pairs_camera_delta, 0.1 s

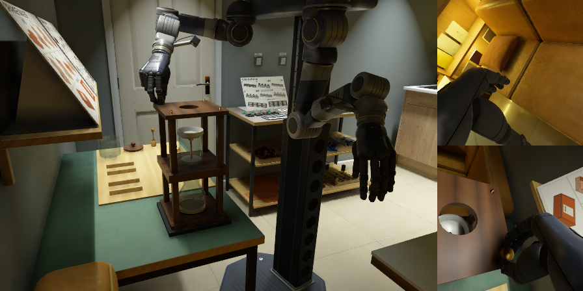R -178 -143 948, -1 95 33, -25 31 -92, 17, tips 14 30 124, 24 63 125, 5 62 125, -10 40 62, -21 40 55. L 331 89 719, 0 95 31, 21 -31 93, 96, tips 15 12 123, 21 -106 124, 4 -106 125, -13 -107 122, -28 -104 102. Base. Camera 547, 0 -95 -32

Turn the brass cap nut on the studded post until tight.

R: position x=-1 y=-1 z=-2 rotation rx=-0.1 ry=+19.5 rz=+6.4 grip=-15 thumb thumb_x=+4 thumb_y=+25 thumb_z=-10 index index_x=-2 index_y=-13 index_z=-4 middle middle_x=+0 middle_y=-14 middle_z=-6 ring ring_x=+0 ring_y=+0 ring_z=-3 little little_x=+0 little_y=+0 little_z=-2 | L: position x=+0 y=+1 z=+0 rotation rx=+0.1 ry=+0.0 rz=+0.0 | base forward=+0 left=+0 turn_left=+0.0
